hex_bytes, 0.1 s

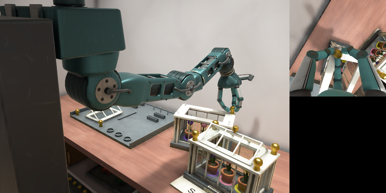R 392 390 963, 19 96 -22, -58 -7 -81, 22, tips 0 -19 152, 18 10 153, -16 9 152. Base. Camera 573, 1 34 94, 100 -2 0

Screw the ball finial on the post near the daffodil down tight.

8037FB7FE86981B696D3B80080080080C807802800800800800800800
